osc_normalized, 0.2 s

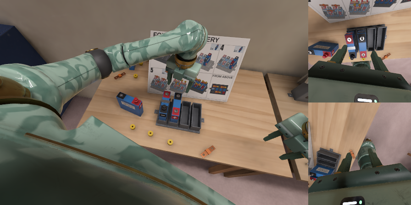R 379 -233 223, 1 0 -100, -57 -82 0, 50. L 451 131 213, -1 0 -100, 1 -100 0, 72. Base. Camera 98 36 646, 45 27 -85, 52 -86 0

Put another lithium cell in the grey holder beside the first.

[0.000, 0.000, 0.000, 0.000, 0.000, 0.000, 0.09, 0.000, 0.000, 0.000, 0.000, 0.000, 0.000, -0.31, -0.018, 0.269, -0.137]
